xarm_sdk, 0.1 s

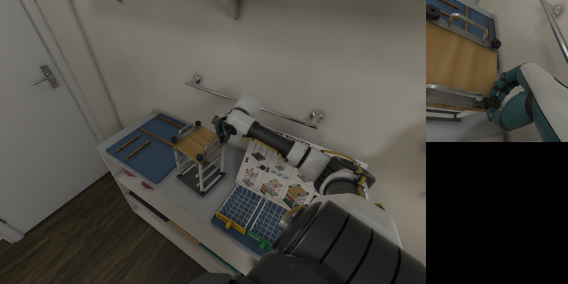R 460 -502 254, 0 0 -100, 97 -24 0, 17, tips 15 31 124, 24 63 125, 5 63 125, -10 41 58, -21 40 52. Base. Head -43 43. Camera 51 -63 786, 53 -50 -68, -68 -73 0
arm.set_servo_cartesian([459.8, -501.8, 253.9, -179.9, -0.2, 76.1])
arm.set_gripper_position(153)
arm.move_thumb(14.5, 31.1, 123.8)
arm.move_index(24.0, 63.5, 124.8)
arm.move_middle(5.5, 63.4, 124.6)
arm.move_ring(-9.8, 41.2, 57.5)
arm.move_little(-21.3, 39.9, 52.2)
base.move(0.0, 0.0, 0.0)
head.move(-43.0, 43.0)

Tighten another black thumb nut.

arm.set_servo_cartesian([459.8, -503.0, 254.5, -180.4, -0.1, 48.6])
arm.set_gripper_position(22)
arm.move_thumb(15.8, 43.3, 120.1)
arm.move_index(22.7, 56.7, 122.9)
arm.move_middle(5.5, 58.0, 122.7)
arm.move_ring(-9.9, 41.4, 57.3)
arm.move_little(-21.2, 40.6, 51.1)
base.move(-0.1, 0.0, 0.0)
head.move(-42.9, 42.8)
